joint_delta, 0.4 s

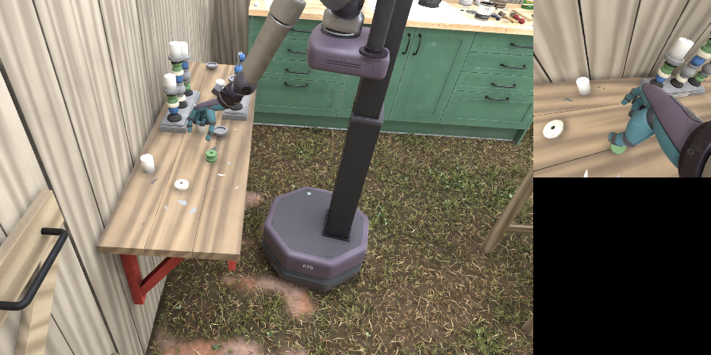R joints -73 71 -25 101 39 -20 56, 449 371 910, 14 41 -90, 95 -32 0, 42, tips 15 8 124, 15 86 125, 6 43 74, -10 40 66, -21 39 60. Torso joints 879. Base. Camera -2 1367 1625, 16 -75 -64, -97 -25 6

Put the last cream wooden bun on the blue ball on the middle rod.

R420621423298607628438499t500500500i500500500m500500500r500500500l500500500 B500500500
